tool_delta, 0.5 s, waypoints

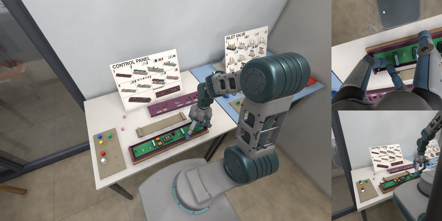R 176 685 437, 0 100 1, -81 0 58, 5, tips 0 -12 157, 107 0 151, 0 12 158, -107 0 151. Base. Head -23 52. Camera 759, 0 79 61, 100 0 0

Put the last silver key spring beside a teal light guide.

R505494508500500500495t500504497i500500500m500492496r500500500 B500500500 E501500
